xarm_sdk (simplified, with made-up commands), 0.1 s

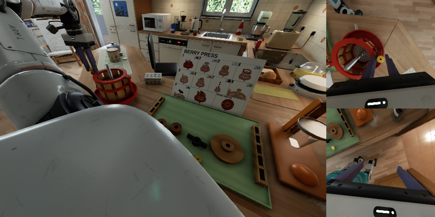R 330 -280 347, 0 0 -100, 0 -100 0, 128. L 99 783 197, 0 0 -100, -69 73 0, 35. Base. Head 58 44. Camera 114 70 471, 38 61 -69, 85 -53 0
right.set_servo_cartesian([329.7, -280.2, 347.0, -180.0, -0.1, -0.1])
right.set_gripper_position(850)
left.set_servo_cartesian([99.4, 783.3, 196.6, 179.9, 0.0, -136.5])
left.set_gripper_position(229)
base.move(0.0, 0.0, 0.0)
head.move(57.8, 44.0)

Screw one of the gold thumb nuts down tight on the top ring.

right.set_servo_cartesian([329.6, -280.4, 347.0, -180.0, -0.1, -0.1])
left.set_servo_cartesian([99.4, 783.2, 196.4, 179.9, 0.0, -136.6])
left.set_gripper_position(103)
head.move(57.7, 44.0)
